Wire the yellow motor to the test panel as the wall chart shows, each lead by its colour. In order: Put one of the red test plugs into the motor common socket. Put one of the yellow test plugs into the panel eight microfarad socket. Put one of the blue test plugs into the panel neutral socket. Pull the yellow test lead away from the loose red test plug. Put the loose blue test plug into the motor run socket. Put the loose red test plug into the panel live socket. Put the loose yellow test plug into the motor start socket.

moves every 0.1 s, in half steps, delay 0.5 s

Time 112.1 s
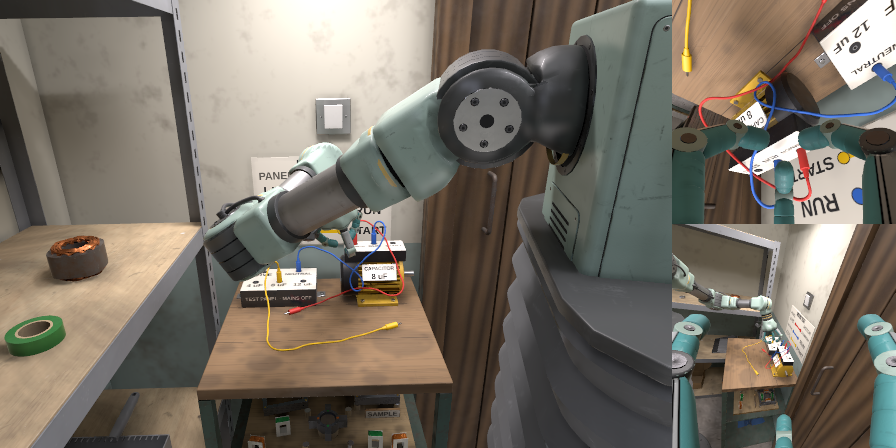C520 R650514437404509527529529591142t500418647i571541647m429541647e705562376 L501602480519590539404509527030t500523633i520488633m480489633e464562393

L483538481505556542500
L482540483503554541500e502510490
L483540485503554541500e504512491
L484542488501554540500e507512494
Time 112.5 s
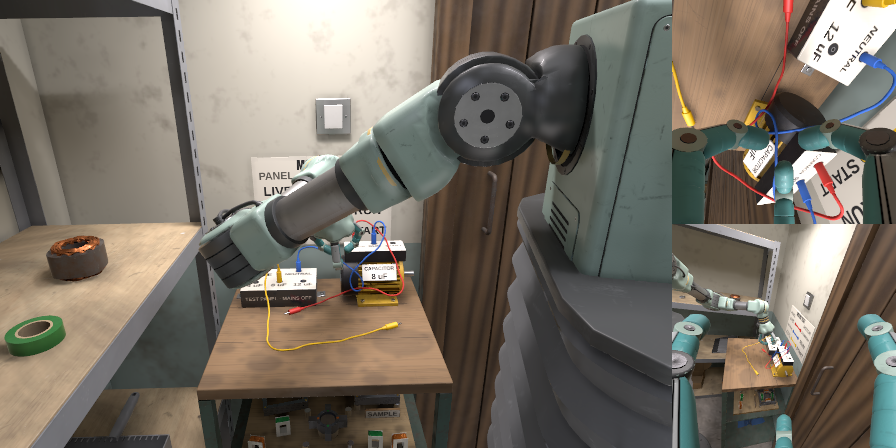C520 R650514437404509527529529591142t500418647i571541647m429541647e705562376 L497609476510591540418484555030t500523633i520488633m480489633e463564389

L483544490501554540500e506510496
L484544497500550538500e508510502
L486544502500544533500e511514505
L489544510500532524500e519520511
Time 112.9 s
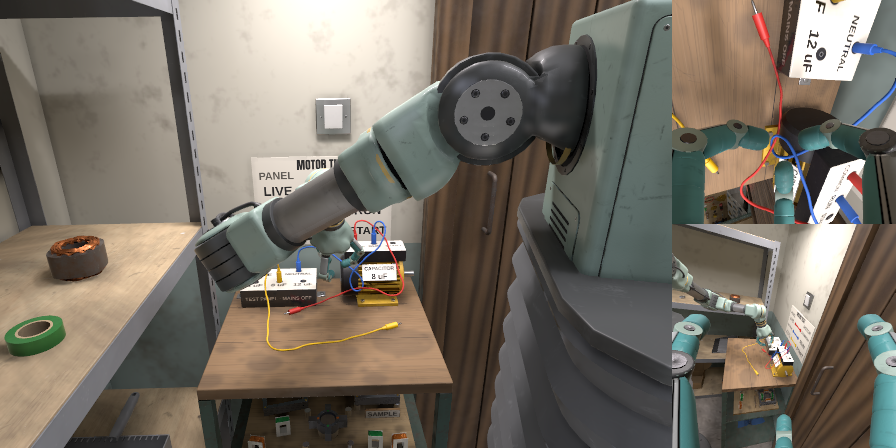C520 R650514437404509527529529591142t500418647i571541647m429541647e705562376 L494615474502591541443468575030t500523633i520488633m480489633e463564387

L490542517499520515500
L493532514
L496518509
L498506504499502502500
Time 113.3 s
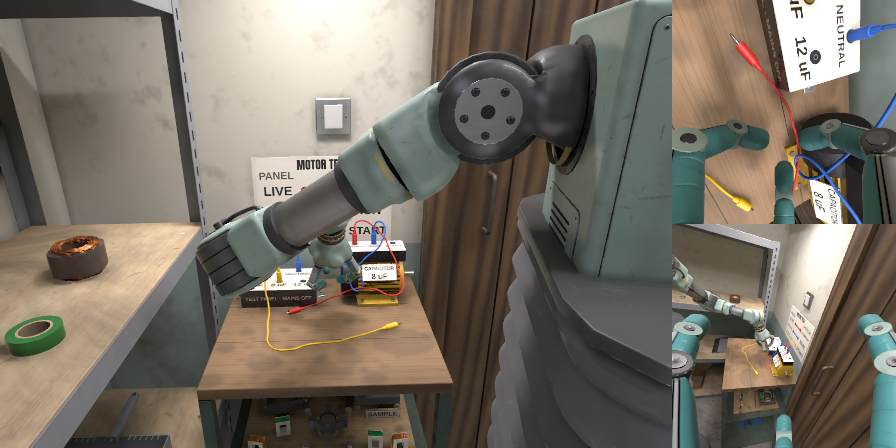C520 R650514437404509527529529591142t500418647i571541647m429541647e705562376 L492621473495591541469459586030t500523633i520488633m480489633e463565386

hold
hold
hold
L497518512492504498500
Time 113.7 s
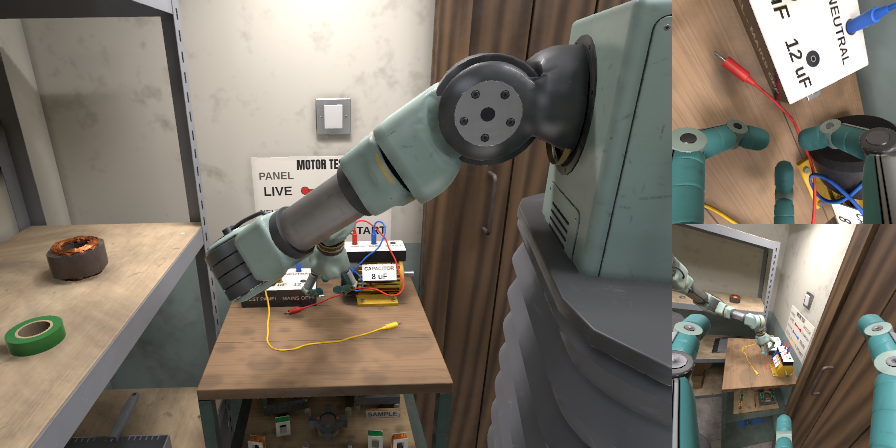C520 R650514437404509527529529591142t500418647i571541647m429541647e705562376 L490628476492591542483458589030t500523633i520488633m480489633e466568387

L495538524484506497500
L491558533478508494500
L493562530478508494500
L495554520484506497500
L498538510
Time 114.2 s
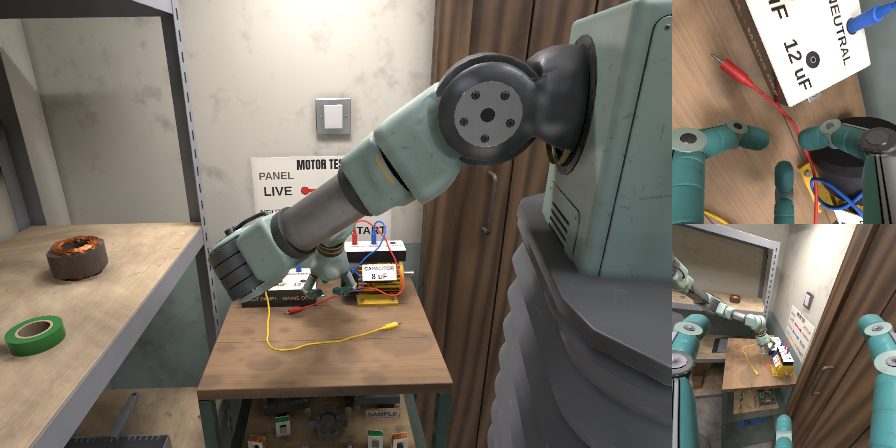C520 R650514437404509527529529591142t500418647i571541647m429541647e705562376 L490628476492591541484458589030t500523633i520488633m480489633e466568388

hold
L500508500500500500500
L499500497
Lt500495500i496502500m504502500
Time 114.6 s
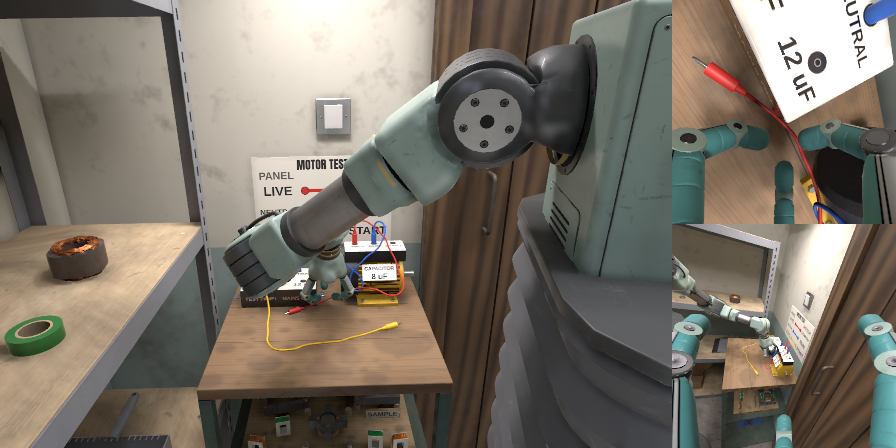C520 R650514437404509527529529591142t500418647i571541647m429541647e705562376 L489637481496595532487468594030t500523633i520488633m480489633e472571396

Lt500494500i496503500
L501498498i496503500m504502500
Lt500496500i496503500m504502500
Lt500497500i495502500m504502500
